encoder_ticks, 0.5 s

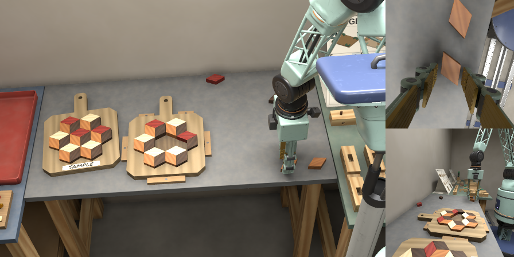R joints -34 27 136 0 17 -58, 458 289 836, 0 0 -100, -100 -4 0, 46. Torso joints 23. Base. Camera -634 521 2285, 65 3 -76, -3 -100 -6
1660,2355,3593,2045,2245,1391,46,23,0,0,2048

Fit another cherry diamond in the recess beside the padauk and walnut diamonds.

1661,2354,3593,2045,2245,1389,24,23,0,0,2048
